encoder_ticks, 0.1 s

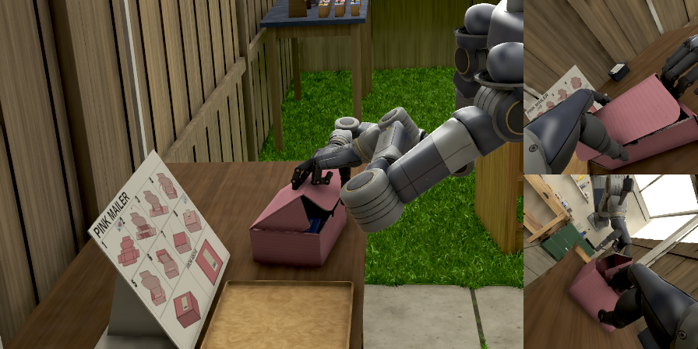R joints 65 25 -50 78 99 -92 -101, 453 -176 851, 32 63 -71, -3 75 66, 50, tips 15 14 124, 21 79 125, 4 79 125, -13 80 122, -28 82 109. L joints 18 63 -96 115 7 -94 85, 448 -11 914, 33 -3 -94, -94 10 -33, 96, tips 15 9 124, 24 -104 125, 6 -105 125, -10 -40 61, -22 -40 55. Torso joints 544. Base. Camera 302 1637 1595, 16 -92 -36, -99 -14 -7
2783,2333,1474,2934,3178,998,894,50,15,14,124,21,79,125,4,79,125,-13,80,122,-28,82,109,2258,2766,955,3361,2123,974,3018,96,15,9,124,24,-104,125,6,-105,125,-10,-40,61,-22,-40,55,544,0,0,2048

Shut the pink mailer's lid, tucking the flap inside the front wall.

2781,2335,1470,2930,3163,1001,889,35,15,14,124,21,57,121,4,79,125,-13,80,122,-28,82,109,2257,2766,985,3343,2170,984,2996,96,15,9,124,24,-107,124,6,-108,125,-10,-40,70,-21,-38,58,543,0,0,2048
